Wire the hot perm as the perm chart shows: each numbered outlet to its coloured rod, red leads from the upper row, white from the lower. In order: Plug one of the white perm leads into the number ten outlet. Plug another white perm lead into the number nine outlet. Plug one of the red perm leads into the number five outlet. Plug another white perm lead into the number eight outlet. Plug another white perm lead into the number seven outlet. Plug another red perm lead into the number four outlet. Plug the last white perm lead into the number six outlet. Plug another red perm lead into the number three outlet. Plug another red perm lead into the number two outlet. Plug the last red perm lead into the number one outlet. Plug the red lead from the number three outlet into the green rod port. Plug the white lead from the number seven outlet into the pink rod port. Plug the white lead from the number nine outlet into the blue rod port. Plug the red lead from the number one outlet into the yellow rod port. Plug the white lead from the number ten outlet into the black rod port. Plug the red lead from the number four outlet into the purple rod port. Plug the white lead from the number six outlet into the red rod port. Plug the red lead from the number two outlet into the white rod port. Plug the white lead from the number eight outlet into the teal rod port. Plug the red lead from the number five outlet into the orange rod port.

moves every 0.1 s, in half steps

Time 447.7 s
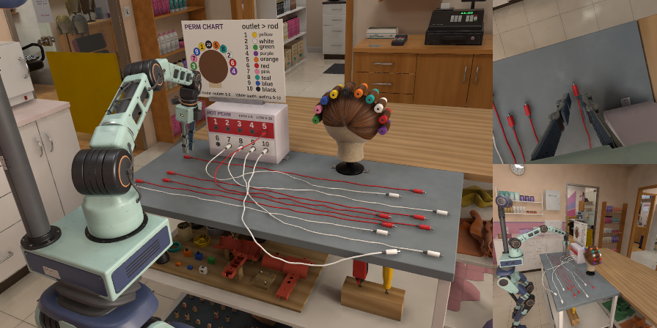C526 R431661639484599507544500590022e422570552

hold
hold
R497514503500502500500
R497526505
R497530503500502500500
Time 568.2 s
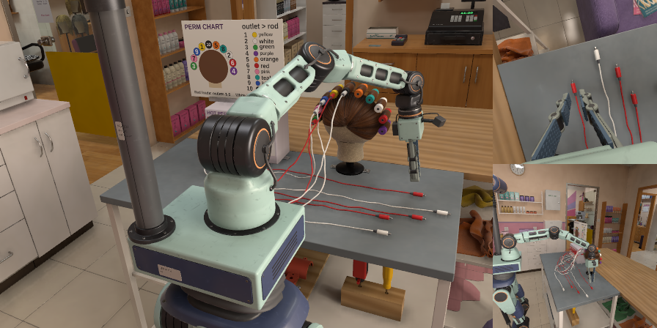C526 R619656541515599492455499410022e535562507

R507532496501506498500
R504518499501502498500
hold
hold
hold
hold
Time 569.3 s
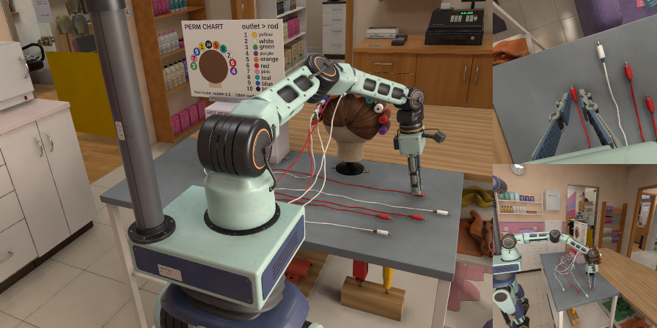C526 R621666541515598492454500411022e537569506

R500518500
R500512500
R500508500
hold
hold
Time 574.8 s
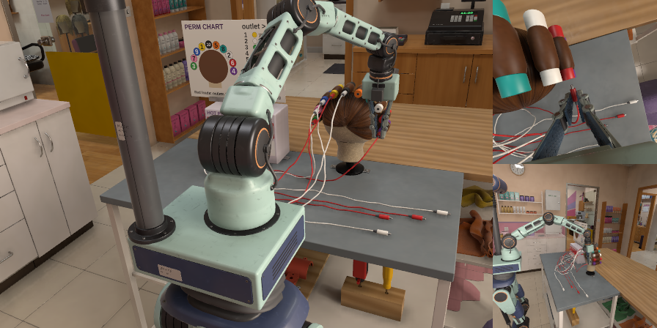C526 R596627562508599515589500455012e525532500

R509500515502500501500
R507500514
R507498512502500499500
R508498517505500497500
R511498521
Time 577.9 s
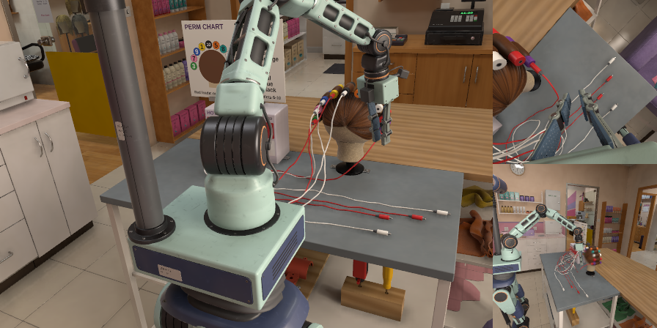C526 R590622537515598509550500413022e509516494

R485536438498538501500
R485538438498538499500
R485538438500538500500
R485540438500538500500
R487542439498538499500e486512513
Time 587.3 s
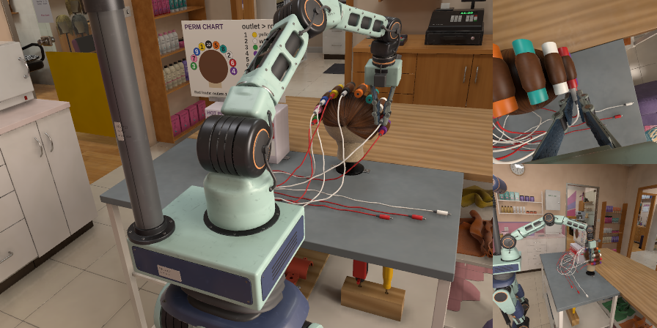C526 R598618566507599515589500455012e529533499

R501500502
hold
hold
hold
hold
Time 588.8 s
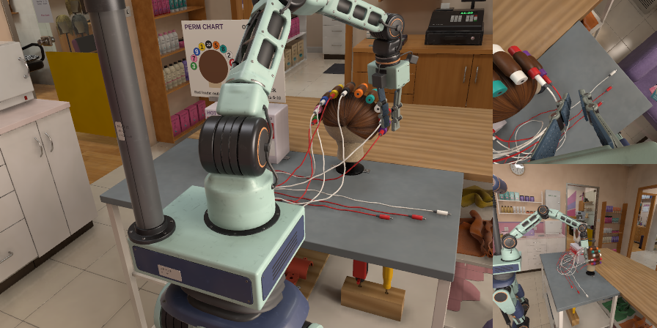C526 R599615543514598510558500418022e517519494

R513546452499538502500
R513548450498538499500
R510548453498536499500
R510550453500536500500
R514550454500536500500
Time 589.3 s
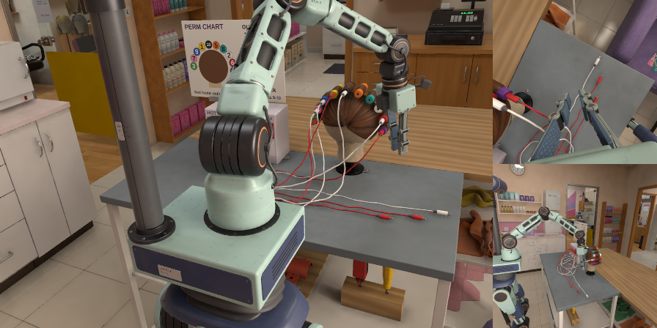C526 R602628530516599505526501403022e518522496

R514550454498538499500
R511550457498536499500e503530521
R511552459500536500500
R511554459500536500500
R513554460500538500500
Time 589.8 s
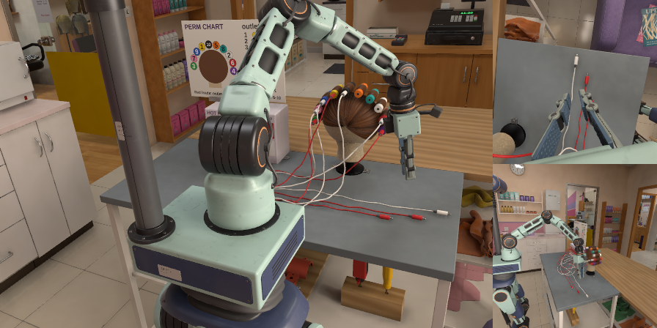C526 R606642518517599499490500400022e521530501

R510554463498536499500
R509556465499536498500
R510552472501530498500
R507548475500524500500
R504540485500516500500
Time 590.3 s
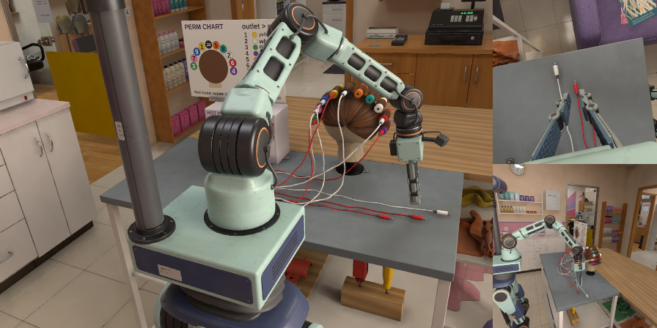C526 R608657510516599493461500408022e525539504

R502530494
R501516498
R501506498500500500500
hold
hold
hold
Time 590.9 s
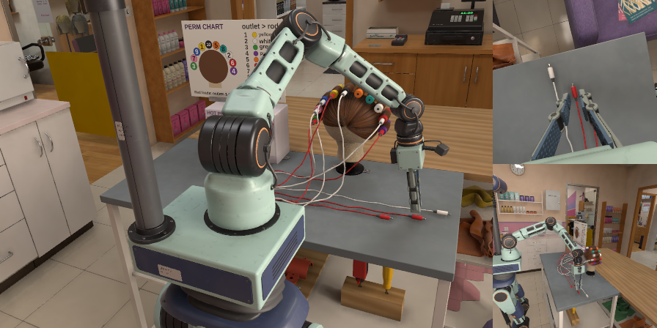C526 R609661509516599493458500409022e526542505

R499512502500504500500
R499526502500508500500
R500530500500508500500
R500526500500506500500
R500520500
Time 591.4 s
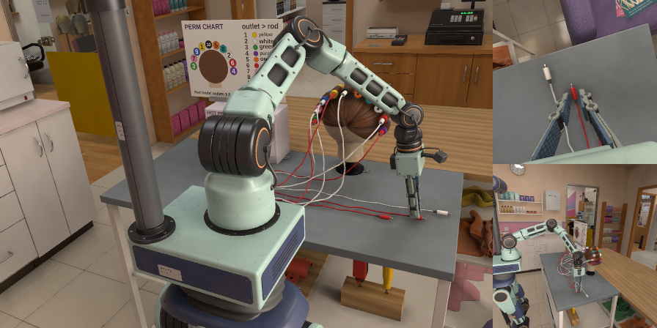C526 R609666509515599492454500411022e528546506

R500516500
R500512500
R499510502
hold
hold
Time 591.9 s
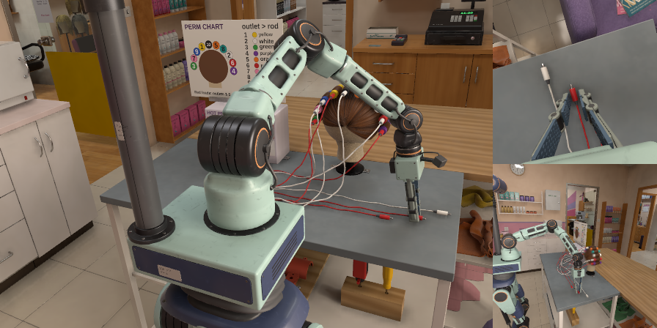C526 R609669509515598492453500412022e528548506

R500506500500500500490
R500506500500500500490
R500506500500500500490
R499504498499500502487
Re495508505
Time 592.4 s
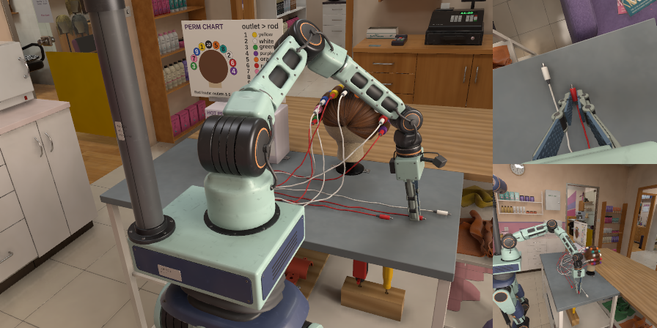C526 R609669509515599492453501412012e529548506

hold
hold
hold
R498478501500494500500
R495454503500486500500
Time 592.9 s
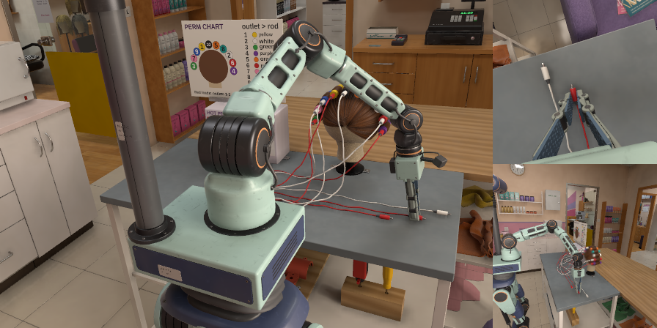C526 R608668509515599493455500411012e527547507

R494440509500474500500
R493444513498466499500
R491446518498464499500
R487448519499464502500
R484450523499464502500
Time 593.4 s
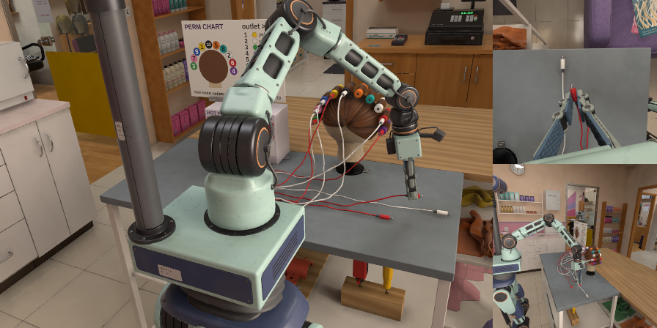C526 R606654513518598497480500402012e523534502

R483452526500462500500
R480454530500462500500
R478456529499464502500
R477456531499464502500
R477458533500464500500
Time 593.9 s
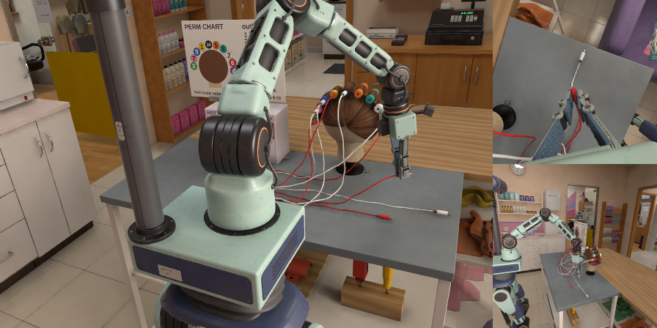C526 R600640521517599503519500402012e519523497

R476460535500462500500
R476462535500462500500
R474464537502464501500
R473464538502464501500e487482488
R473464538499462502500
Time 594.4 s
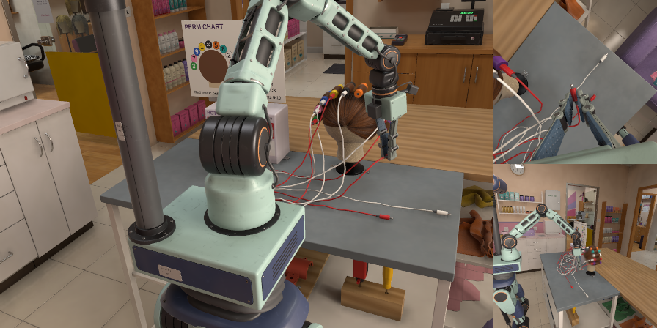C526 R593629531515598509552500415012e515516492

R473466538499464502500
R474468537500464500500
R472466536500462500500
R471466538502464501500
R476466535502466501500
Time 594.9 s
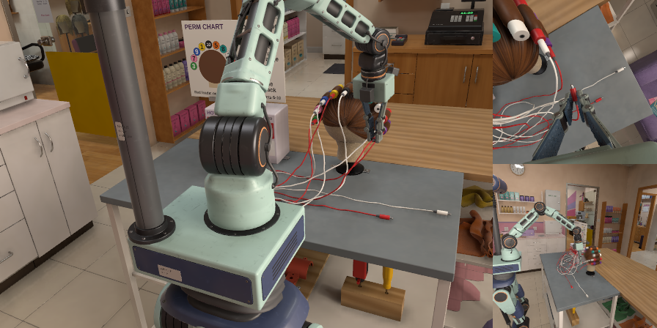C526 R585620541511598514578500438012e513512489

R478468529499468502500
R483470525500474500500
R487474519500484500500
R491478510500492500500
R497486505
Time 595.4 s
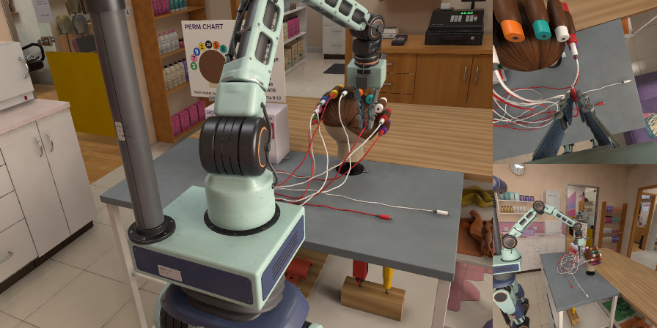C526 R581612547508599515589500455012e512509486

hold
hold
hold
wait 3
R512496516
R527490532
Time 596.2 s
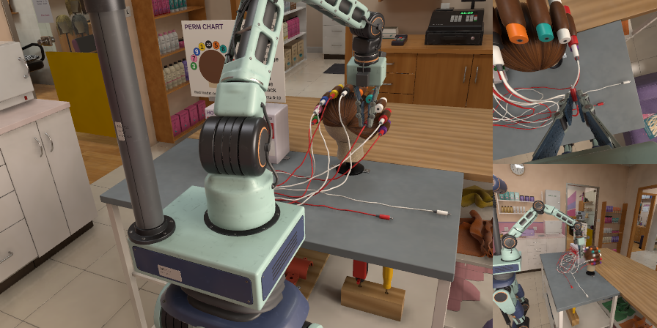C526 R581611547508598515589500455012e513510487

R536490545
R537492547
R531496546502500501500
R526498542
R520498534
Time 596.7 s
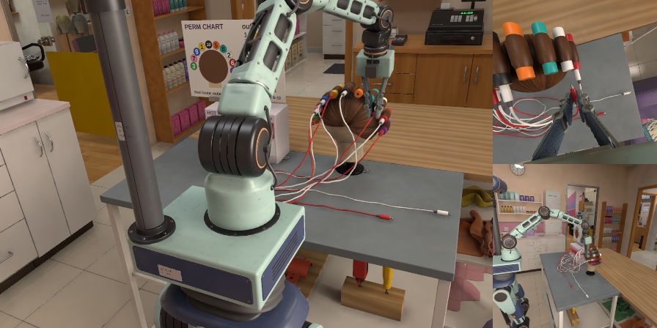C526 R591609560507599515589500455012e521521494

R514500526
R509500521
R508500517
R509500515
R507500512
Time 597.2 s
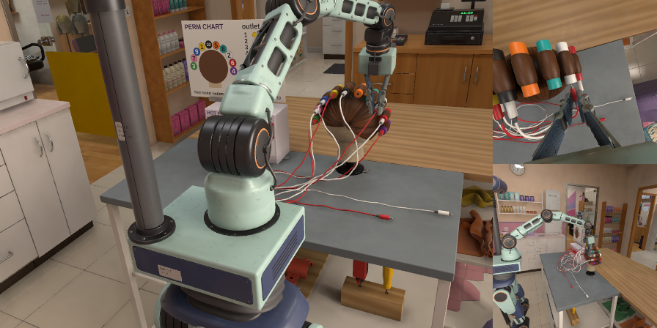C526 R593609566508599515589500455012e525527497

R507500514502500499500
R508498519
R509498521504500499500
R511498521505500497500
R509498521
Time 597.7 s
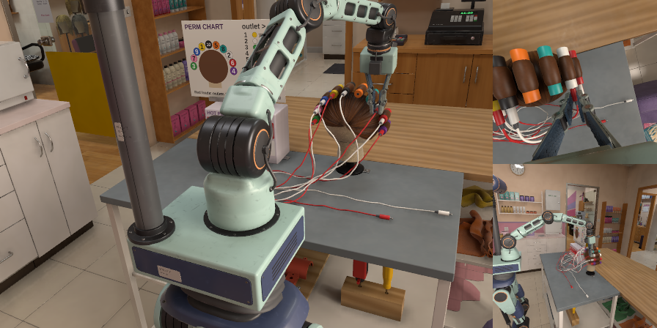C526 R595609568507599516589500455012e527530498

hold
hold
R504498509502500499500
R501500504500500500510
R501500502
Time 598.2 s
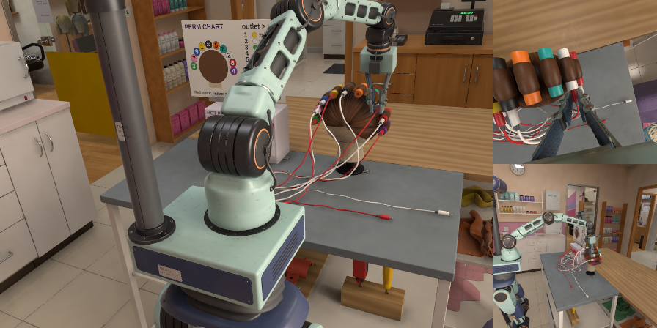C526 R595609569507599515589500455018e527530498

R500500500
hold
hold
hold
R496472491500502500500
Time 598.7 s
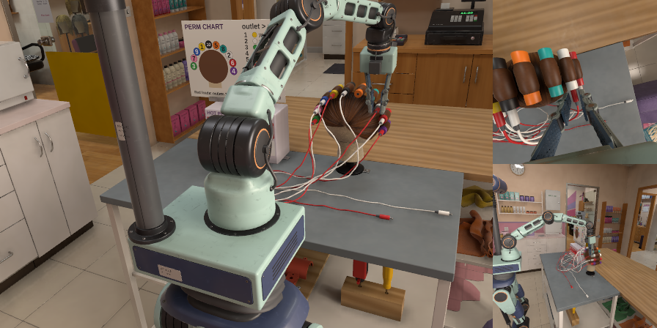C526 R595609569508599515589500455022e527530498

R493446478500508500500e478466488
R499446458500520500500
R506468446500530500500
R520498441498536499500
R526522441498538499500
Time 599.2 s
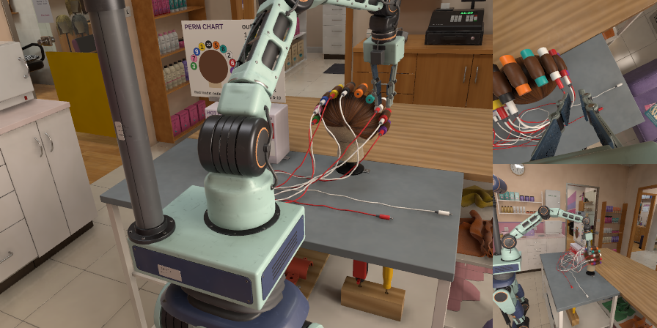C526 R597600555511598513575500434022e521520493

R529540444500536500500
R533546447500538500500
R533550447498538499500
R532552450498536499500
R533552455500538500500
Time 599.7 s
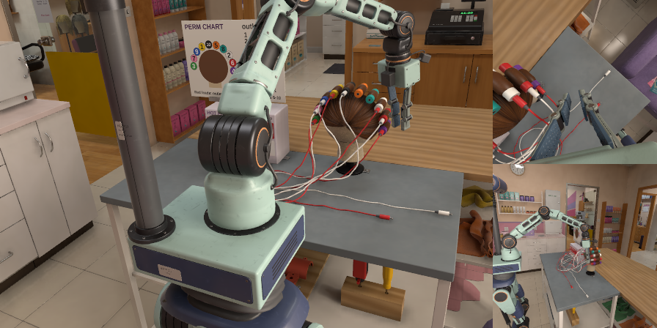C526 R605612542515598509551500414022e522520493

R533552455500538500500
R533554455498538499500
R532556457498536499500
R532556457500538500500e516536517
R532556457500538500500
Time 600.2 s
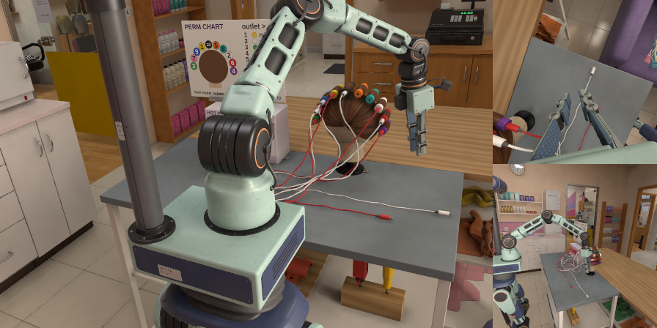C526 R615629529517599502513500401022e526528497

R529558460500536500500
R531558461501536498500
R531560461501538498500
R529560462500538500500
R529562462500538500500
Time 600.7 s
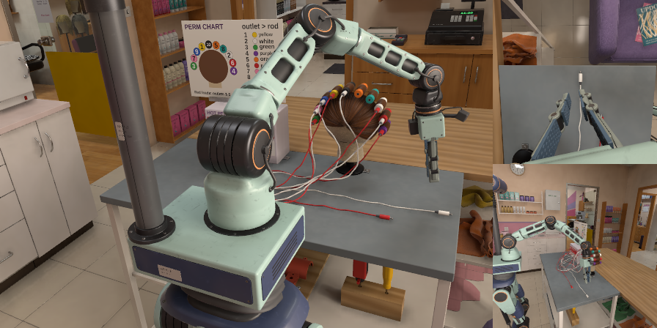C526 R623645518516599496477500403022e534539500

R528562466500536500500
R524558473498532499500
R518550480501524498500
R510542486501514498500
R504532491500506500500
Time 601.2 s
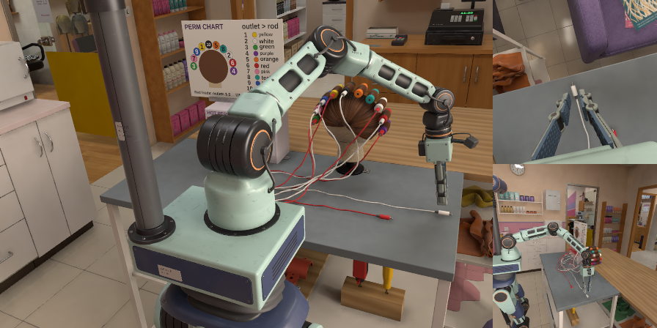C526 R628659512515599492456500410022e540552500

R502516499
hold
R500500500
hold
hold
R504498499500492500500
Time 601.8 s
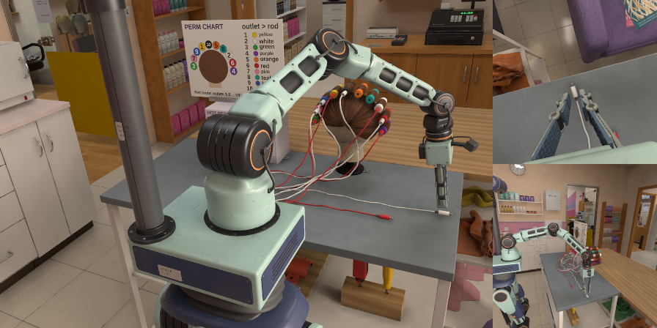C526 R628661512515599493456500410022e541553500

R509496498500484500500
R509498498501484498500
R504502499501486498500
R502504501500492500500
hold
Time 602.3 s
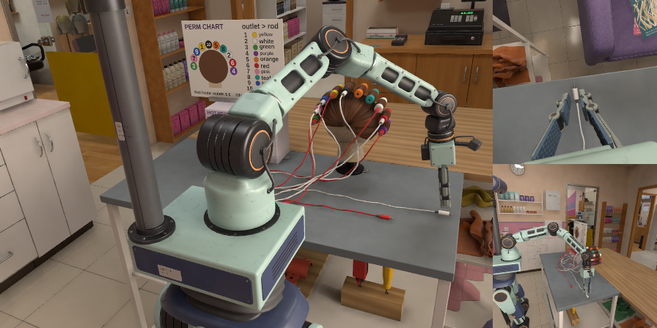C526 R630661512517598494467500406022e543552499

R500500500
hold
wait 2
R496512501500508500500
R491524502500514500500
R493528502500514500500
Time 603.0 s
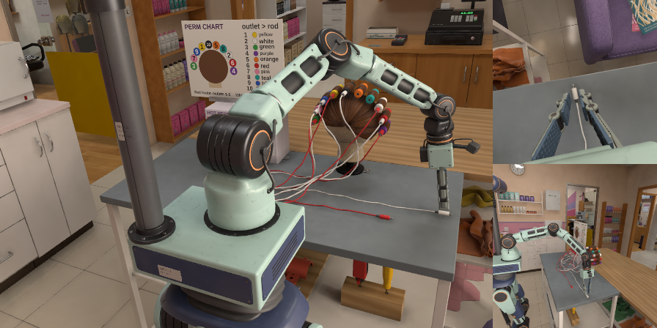C526 R629662512516599494463500407022e542554500

R496524501500512500500
R498522501500508500500e498522508
R498520501500504500500
R500516500
R501510498
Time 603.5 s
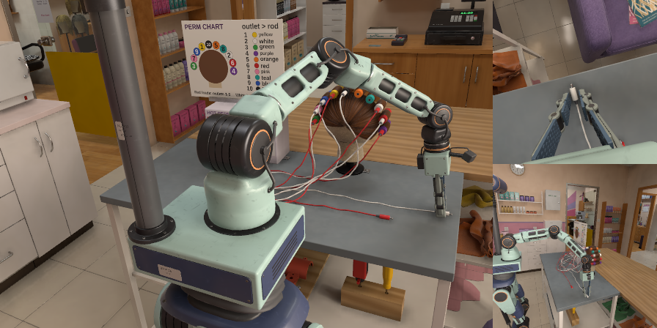C526 R628668512516598492456500410022e542558501

R500506500
hold
R500506500500500500490
R500506500500500500490
R500506500500500500490
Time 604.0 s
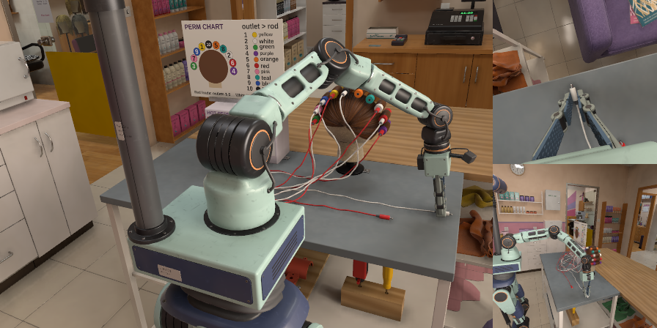C526 R629669512516598493456500410013e542558501

R501504498500500500486
hold
hold
R500504500
hold
hold
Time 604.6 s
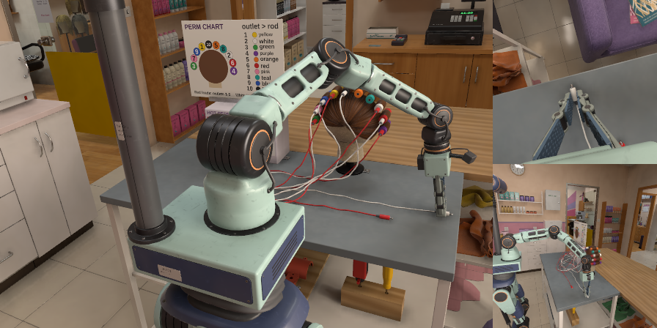C526 R628669512516598493456500410012e542558501

R498476501500494500500
R495448505500486500500
R487430509500476500500
R482430514498468501500
R476432519498464501500
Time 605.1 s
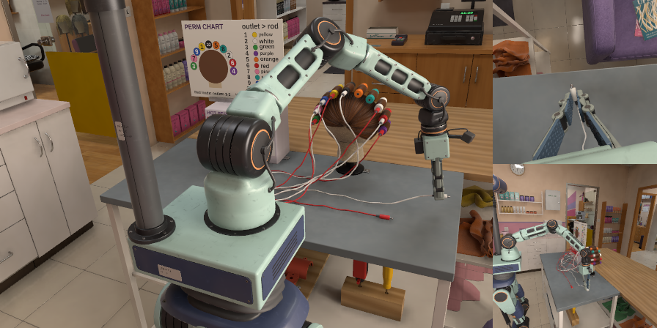C526 R625654515517598496475500403011e538547500

R472434521500464500500
R467436524500464500500
R464440526499464502500e467450491
R464442528499462502500e467454491
R461444529500462500500e468452487
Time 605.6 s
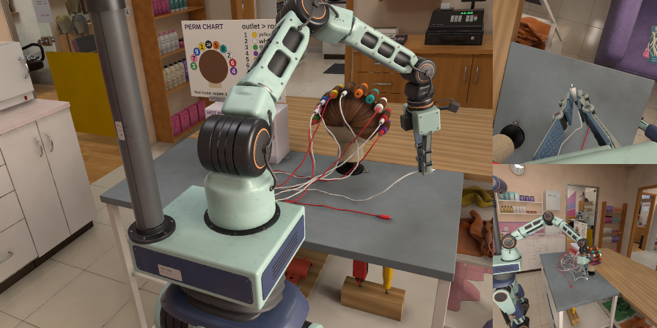C526 R616637521518598502511500401011e529531497

R457446530500464500500
R456448532499464502500
R456450532499464502500
R454452533500464500500
R452454533500464500500
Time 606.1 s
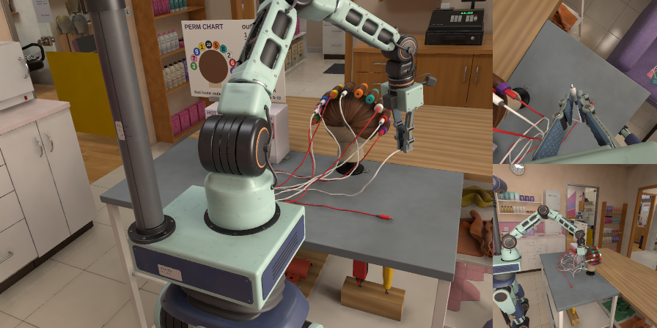C526 R604625529516598508541500409011e521519492

R452454535499464502500
R452456535499464502500
R450458534500464500500
R449460536500464500500
R449460538500464500500
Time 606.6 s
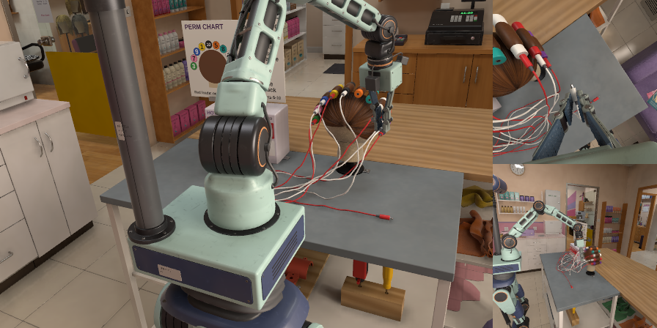C526 R589612540512598513572500431011e514510487

R449462536500464500500
R449466536499464502500e480488491
R454472533499470502500
R462482527500476500500
R470490521500484500500
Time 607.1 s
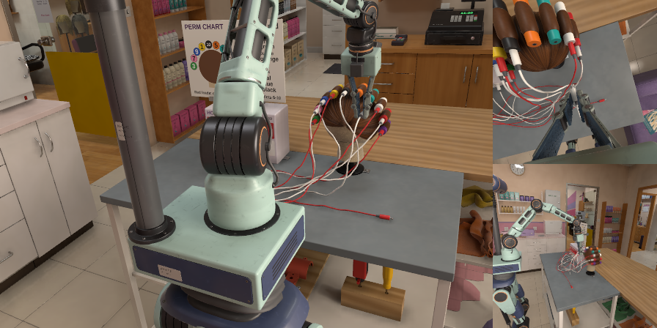C526 R577604548509598516589500454012e509506484

R477498515
R487502509499498502500
hold
hold
hold
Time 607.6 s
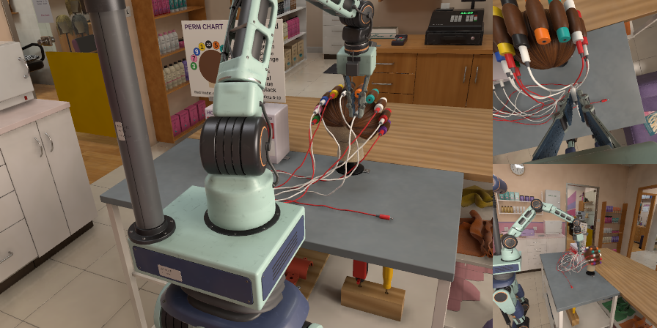C526 R575604550507599515589500455012e508506484

hold
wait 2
R519494524
R537488547
R544490559
R540494558
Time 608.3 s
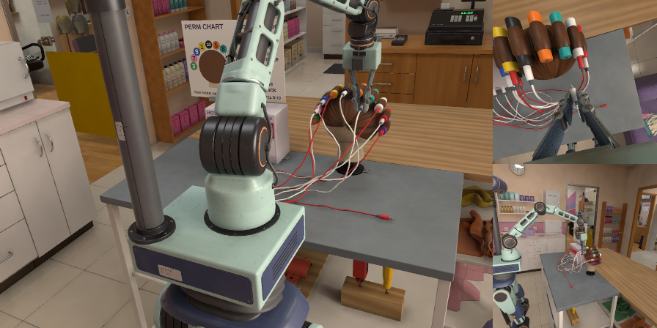C526 R581602558507599514589500455012e514513490

R530496549
R521500539
R514500526
R509500519
R508500517
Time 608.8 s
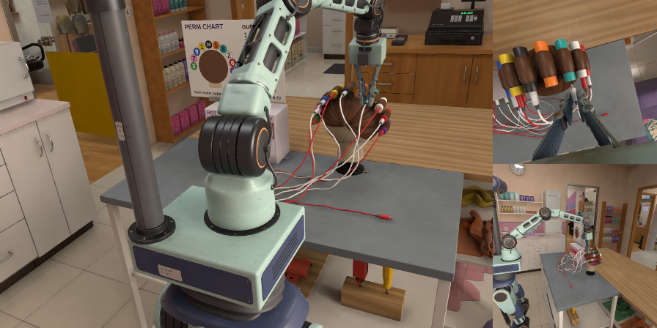C526 R587602568508599515589500455012e520523496

R509500515
R507500514502500499500
R506498516504500499500
R509498519505500497500
R511498521505500497500
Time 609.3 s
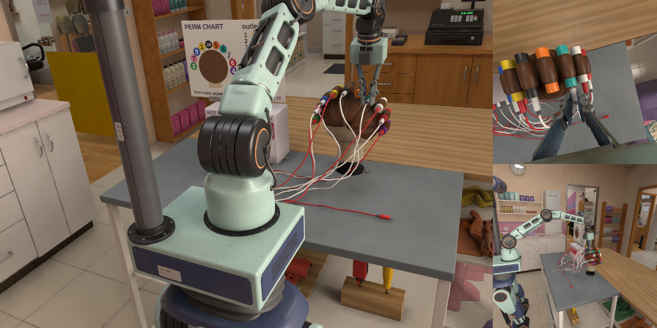C526 R588602570507599515589500455012e522526497

R509498521
hold
hold
R504498507502500499500
R501500502500500500510
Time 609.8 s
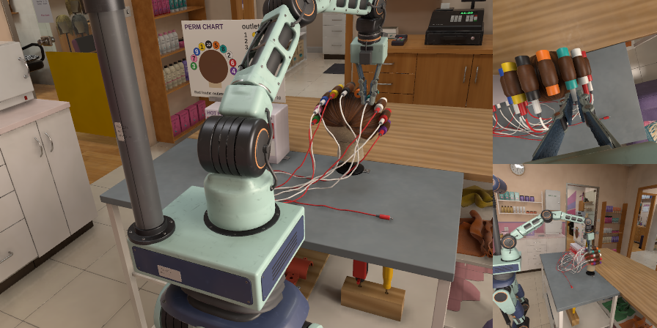C526 R588602571507599515589500455011e523527498

hold
R500500500
hold
hold
hold
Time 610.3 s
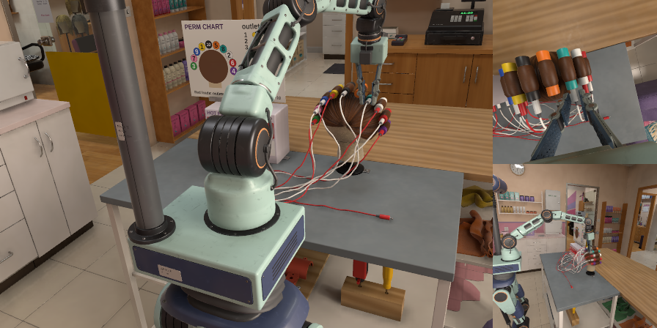C526 R588602571508599515589500455022e523527498

R496472491500504500500
R491448479500508500500
R486448459501518498500
R486470445500530500500e455448476
R492500438500536500500
